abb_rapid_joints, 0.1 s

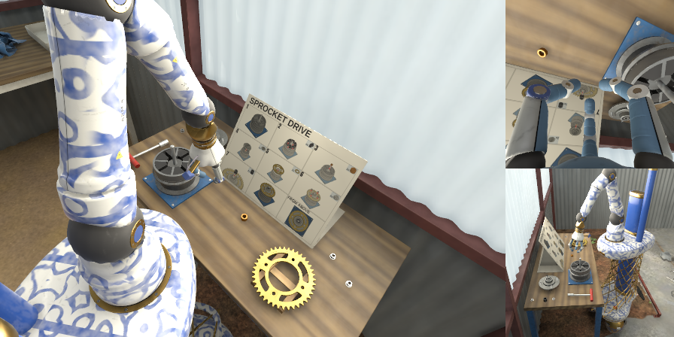R joints 2 14 -13 139 12 17 -70, 391 -82 137, 18 -4 -98, 71 70 10, 32, tips 0 -24 145, 21 12 145, -20 12 146. Torso joints 576. Base. Camera -161 -244 756, 69 5 -72, 15 -99 7
MoveAbsJ [1.7,14.0,-13.3,139.2,12.1,16.9,-69.9], vmax, fine, tool0;
g_MoveTo 32.3;
Set_thumb [0.0,-24.4,145.4];
Set_index [21.1,12.4,145.4];
Set_middle [-20.3,11.7,145.6];
Set_torso [576.4];
Set_base [0.0,0.0,0.0];

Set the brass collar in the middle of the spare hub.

MoveAbsJ [13.7,17.6,-12.4,139.1,15.3,14.7,-77.2], vmax, fine, tool0;
g_MoveTo 34.6;
Set_thumb [0.0,-26.4,146.4];
Set_index [21.6,13.0,146.0];
Set_middle [-22.3,12.7,146.6];
Set_base [0.0,0.1,0.0];
